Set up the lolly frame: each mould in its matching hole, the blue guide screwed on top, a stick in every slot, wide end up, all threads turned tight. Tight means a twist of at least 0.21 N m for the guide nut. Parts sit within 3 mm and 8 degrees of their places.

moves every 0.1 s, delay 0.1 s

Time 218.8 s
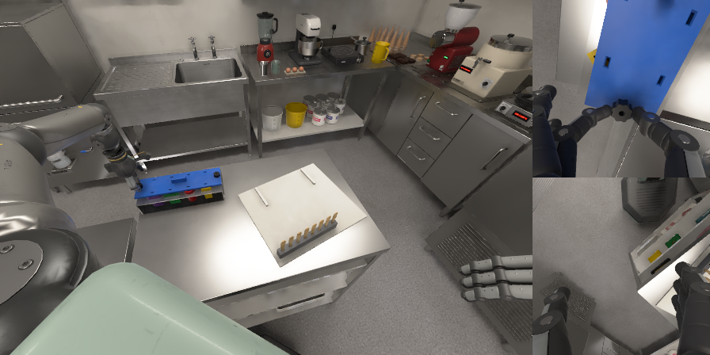C547 R604596273501600501410500543126t500425645i523574647m500574647r477574647e625499204 L371660390499600503545503411023t500522645i523416642m500481646r477416642e387560321 E525547

L501499500500528499500i500502501r500502501
L501499499500542499500t500493498i500503502m500510496r500503502
L502500499500551500500t500491498i500504502m500512496
L502500499500556500500t500490497i500504502m500514495r500503501
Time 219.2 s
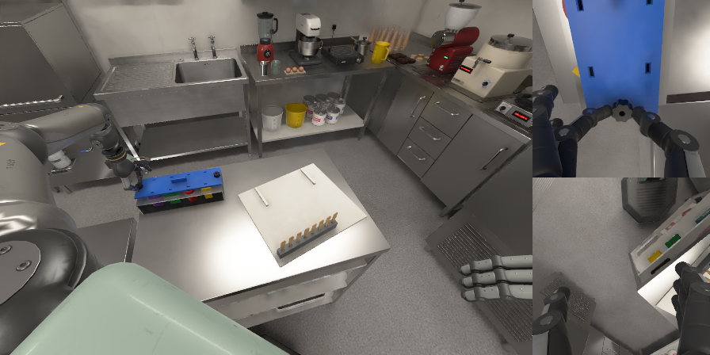C547 R604596273501600501410500543126t500425645i523574647m500574647r477574647e625499204 L371660391501600503498503400023t500522645i523418643m500481646r477418643e387560321 E525547

L502499499500557499500t500489496m500515494r500501500e507495506
L502499499500557499500t500488496m500517494r500501500
L502499499500557499500t500487496m500518493r500502501
L502499499500556499500
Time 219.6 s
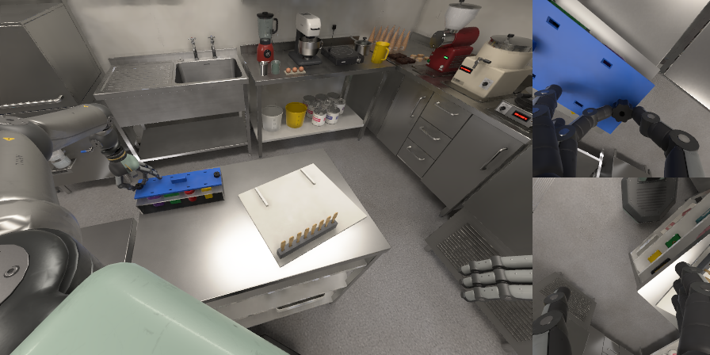C547 R604596273501600501410500543126t500425645i523574647m500574647r477574647e625499204 L371660391503600501423503436022t500522645i523421645m500482646r477420644e389558323 E525547

L502499499500557500500i500501501
L502499499500556500500
L502499498500556499500e507502507
L502499499500557499500
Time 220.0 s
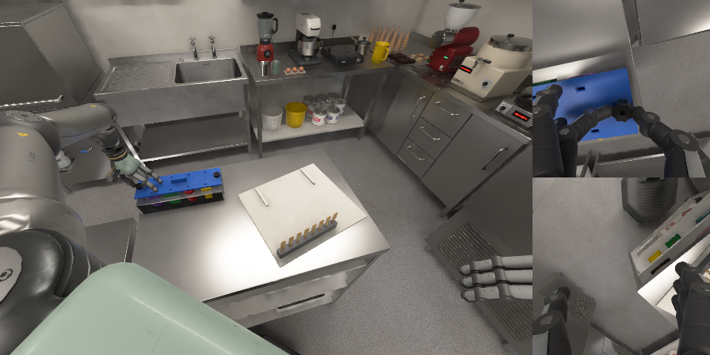C547 R604596273501600501410500543126t500425645i523574647m500574647r477574647e625499204 L372660391503600498401503515022t500522645i523422645m500482646r477422645e392557326 E525547

L502499498500557499500e506504504
L502499498500557499500
L501499498500557499500e503501503
L501499498500557500500
